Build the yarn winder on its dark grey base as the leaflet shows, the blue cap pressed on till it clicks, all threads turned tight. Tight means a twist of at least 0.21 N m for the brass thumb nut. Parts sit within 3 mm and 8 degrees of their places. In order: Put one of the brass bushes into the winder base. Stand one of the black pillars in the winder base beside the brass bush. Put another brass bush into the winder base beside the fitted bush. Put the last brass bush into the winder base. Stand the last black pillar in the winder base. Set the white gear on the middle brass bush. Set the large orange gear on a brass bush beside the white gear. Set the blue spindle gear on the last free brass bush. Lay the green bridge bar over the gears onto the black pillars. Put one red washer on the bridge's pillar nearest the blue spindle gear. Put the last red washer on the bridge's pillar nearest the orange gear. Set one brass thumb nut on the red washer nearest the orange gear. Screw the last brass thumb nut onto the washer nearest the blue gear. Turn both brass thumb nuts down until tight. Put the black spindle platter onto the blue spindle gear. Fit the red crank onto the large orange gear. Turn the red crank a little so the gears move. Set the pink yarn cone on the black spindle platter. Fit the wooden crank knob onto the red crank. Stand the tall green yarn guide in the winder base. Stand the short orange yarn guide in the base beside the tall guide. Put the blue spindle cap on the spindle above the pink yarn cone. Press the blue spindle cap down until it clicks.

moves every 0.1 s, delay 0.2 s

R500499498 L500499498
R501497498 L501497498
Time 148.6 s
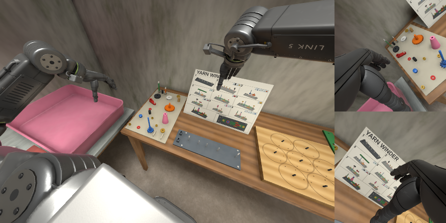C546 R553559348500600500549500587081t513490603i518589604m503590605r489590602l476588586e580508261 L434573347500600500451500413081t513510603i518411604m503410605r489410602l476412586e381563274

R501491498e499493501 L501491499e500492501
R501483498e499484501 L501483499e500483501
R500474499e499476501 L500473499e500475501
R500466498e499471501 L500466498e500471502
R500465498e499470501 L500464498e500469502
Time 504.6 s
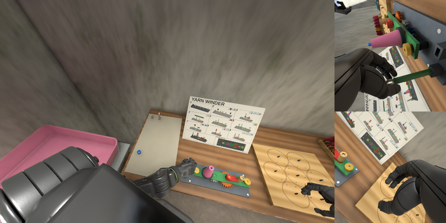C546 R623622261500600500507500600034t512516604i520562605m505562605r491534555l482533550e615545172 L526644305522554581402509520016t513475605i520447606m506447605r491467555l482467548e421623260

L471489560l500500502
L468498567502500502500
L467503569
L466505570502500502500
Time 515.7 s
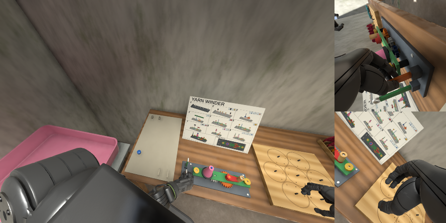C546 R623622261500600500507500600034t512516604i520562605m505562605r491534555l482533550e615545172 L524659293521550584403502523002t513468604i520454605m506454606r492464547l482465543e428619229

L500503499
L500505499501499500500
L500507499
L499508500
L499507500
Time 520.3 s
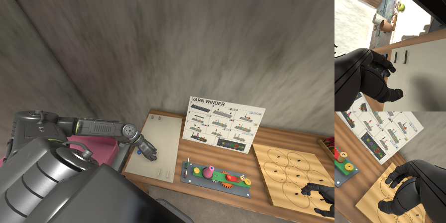C546 R623622261500600500507500600034t512516604i520562605m505562605r491534555l482533550e615545172 L475655317526595518442501582034t513484605i520438606m505437605r492466555l482467550e396574304

L464516518492518517500
L466516517493517517500
L471515514495514515500
L477515511496511512500e515511511
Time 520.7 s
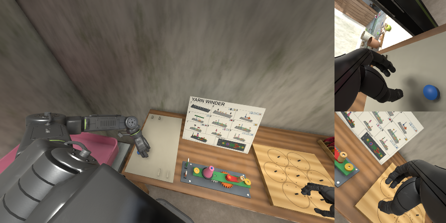C546 R623622261500600500507500600034t512516604i520562605m505562605r491534555l482533550e615545172 L463660323513599505459501591034t513484605i520438606m505437605r492466555l482467550e400580306

L485512507e511505509
hold
hold
L498501499
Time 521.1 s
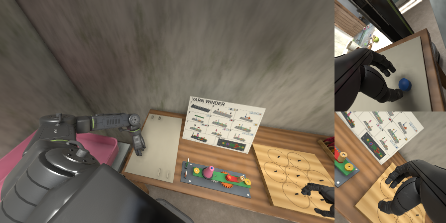C546 R623622261500600500507500600034t512516604i520562605m505562605r491534555l482533550e615545172 L456664327501600499469501595034t513484605i520438606m505437605r492466555l482467550e404582309

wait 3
L500500499
L500500498
hold
hold
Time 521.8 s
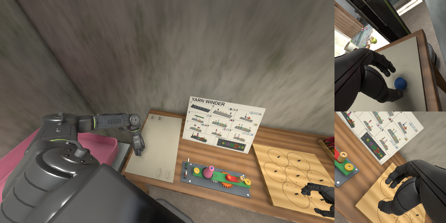C546 R623622261500600500507500600034t512516604i520562605m505562605r491534555l482533550e615545172 L455665327500600499470501595034t513484605i520438606m505437605r492466555l482467550e404582309

L500500499
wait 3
L499502499
L499504499
L499506499e503500503
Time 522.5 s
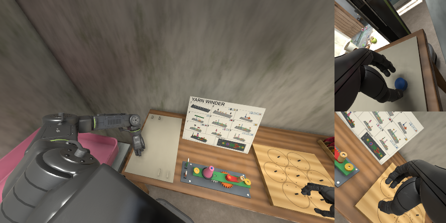C546 R623622261500600500507500600034t512516604i520562605m505562605r491534555l482533550e615545172 L455665326500600499470501595034t513484605i520438606m505437605r492466555l482467550e404582309

L500506499e503499504
L500506499
L500506499501500500500
L499506499
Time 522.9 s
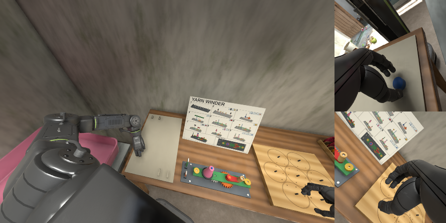C546 R623622261500600500507500600034t512516604i520562605m505562605r491534555l482533550e615545172 L455667326500600499470501595034t513484605i520438606m505437605r492466555l482467550e405582310

L499507499
L499507499
L499507500
L499506500
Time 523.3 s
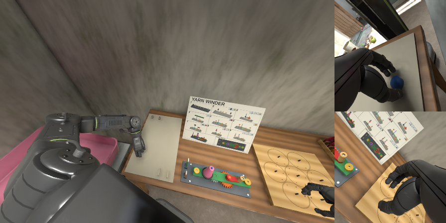C546 R623622261500600500507500600034t512516604i520562605m505562605r491534555l482533550e615545172 L455669326500600500470500595034t513484605i520438606m505437605r492466555l482467550e406583310

L500505500
L500503499
L500500499
Lt500500499
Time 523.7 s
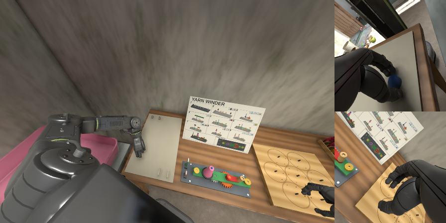C546 R623622261500600500507500600034t512516604i520562605m505562605r491534555l482533550e615545172 L455670327500600500470500595034t513484605i520438606m505437605r492466555l482467550e406584310

Lt500499499
Li499499499
hold
hold
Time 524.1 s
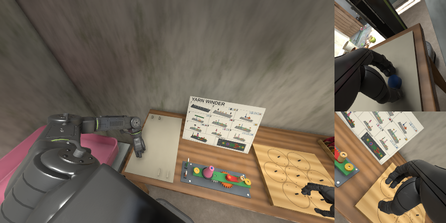C546 R623622261500600500507500600034t512516604i520562605m505562605r491534555l482533550e615545172 L455670326500600500470500595034t513484604i520437605m505438605r492466555l482467550e406584310

Lt500496500i500504500m500505500
Li500503500
Li500503500m500505500
Lt500497500i500503500m500505500
Lm500505500
Lt500497500i500503500m500505500
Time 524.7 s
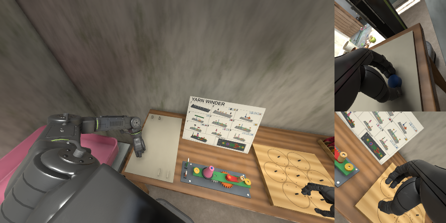C546 R623622261500600500507500600034t512516604i520562605m505562605r491534555l482533550e615545172 L455670326500600500470500595026t513480604i520440605m505443605r492466555l482467550e406584310

Lt500497500i500503500m500505500
Lt500502501i500503501m500499500
Li500503501m500499500
Lt500501500i500504500
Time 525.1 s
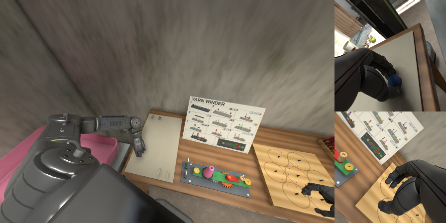C546 R623622261500600500507500600034t512516604i520562605m505562605r491534555l482533550e615545172 L455670326500600500470500595021t513479604i520444605m505447606r492466555l482467550e406584310

Li500506500
Lt500497500i500501500m500501500
Lt500491498i500502499m500503499
L499500500t501486497i499503498m500505498r500500498l500500498
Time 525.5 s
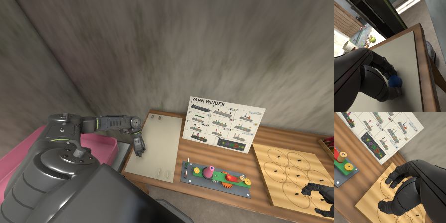C546 R623622261500600500507500600034t512516604i520562605m505562605r491534555l482533550e615545172 L455670326500600500470500595022t513481605i520448606m505446605r492466555l482467550e406584310

Lt501486497i499506498m500505498l501500498
Li499507498r500500497
Li499508498m499506498l501500498
Lr500500498
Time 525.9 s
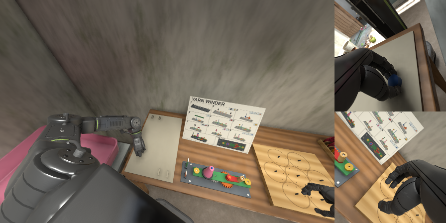C546 R623622261500600500507500600034t512516604i520562605m505562605r491534555l482533550e615545172 L455670326500600500470500595018t512477604i520447605m506447605r492466554l482467548e406584310

Lt502488497r500500498l500500498
hold
Lm500505498r500500498l500500498
hold
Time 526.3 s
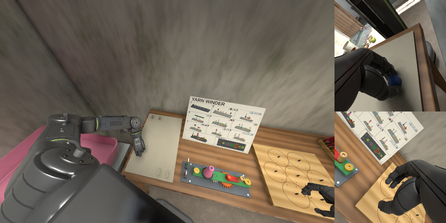C546 R623622261500600500507500600034t512516604i520562605m505562605r491534555l482533550e615545172 L455670326500600500470500595018t512477605i520447605m505448605r492466551l483467546e406584310

Lr500500498l500499498
L504496497
L513488494
L527480490r499499499l500499499
L542474485e509497510
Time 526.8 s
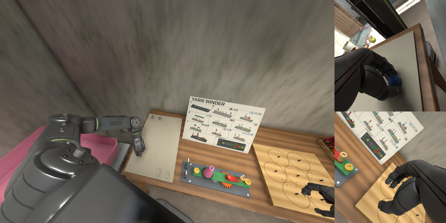C546 R623622261500600500507500600034t512516604i520562605m505562605r491534555l482533550e615545172 L456670326500600500470500595018t513478605i520447606m505448605r492466549l482466544e406584310

L553471481e515499514
L559470479e520499518
L561470478r500499499l500499500e525502519
L562470478e529501522
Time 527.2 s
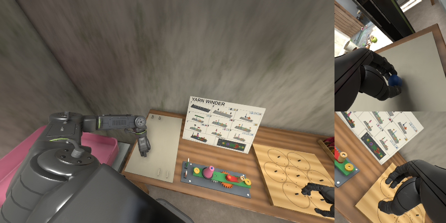C546 R623622261500600500507500600034t512516604i520562605m505562605r491534555l482533550e615545172 L468662322500600500470500595018t513478605i520447606m505448605r491466548l482465543e410583314

L562470478e534500524
L562470478e539499525
L562471478e543501523
L562472478e547498523
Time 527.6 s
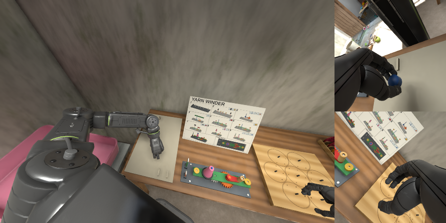C546 R623622261500600500507500600034t512516604i520562605m505562605r491534555l482533550e615545172 L488653315500600500470499595018t513478605i520447606m505448605r492465547l482465543e419583321

L562473477e551499521
L563473477e554500519
L563473478e557500516
L564474477e561494515
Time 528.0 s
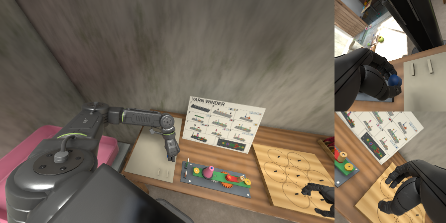C546 R623622261500600500507500600034t512516604i520562605m505562605r491534555l482533550e615545172 L507645309500600500470500595018t513478605i520447606m505448605r492465547l482465543e434583327

L563475477e563490512
L563475477
L563478477
L564481477
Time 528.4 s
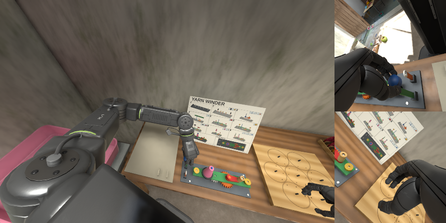C546 R623622261500600500507500600034t512516604i520562605m505562605r491534555l482533550e614545171 L527636302499600500470500595018t513478605i520447606m505448605r492465547l482465543e453581331

L557491479
L544505484
L528513490
L513513495
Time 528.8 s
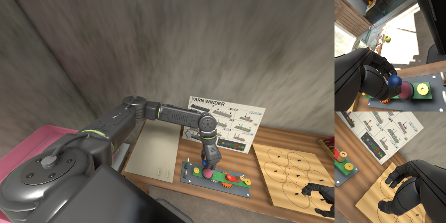C546 R623622261500600500507500600034t512516604i520562605m505562605r491534555l482533550e614545171 L547632295499600500470500595018t513478605i520447606m505448605r492465547l482465543e472581330

hold
hold
hold
hold
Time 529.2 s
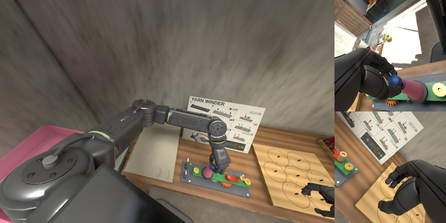C546 R623622261500600500507500600034t512516604i520562605m505562605r491534555l482533550e614545171 L552635293500600500470500595018t513478605i520447606m505448605r492465547l482465543e475583328

hold
L499500500500500502500
L499502500501500504500
L499503499
L499505499
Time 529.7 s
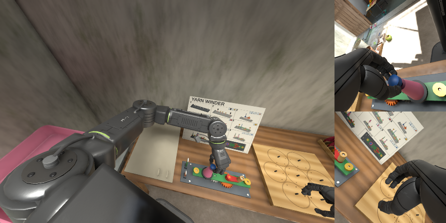C546 R623622261500600500507500600034t512516604i520562605m505562605r491534555l482533550e614545171 L552635294498600500470499595018t513478605i520447606m505448605r492465547l482465543e476583328

L498505499500500501500
L498506499
L498506500
L499505500
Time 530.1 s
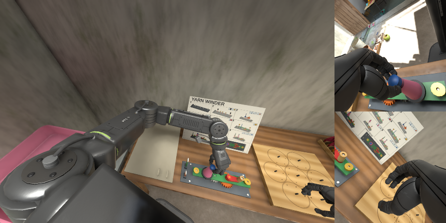C546 R623622261500600500507500600034t512516604i520562605m505562605r491534555l482533550e614545172 L552637293496600501470498595018t513478605i520447606m505448605r492465547l482465543e477584327

L499504500
hold
hold
hold
L499499500
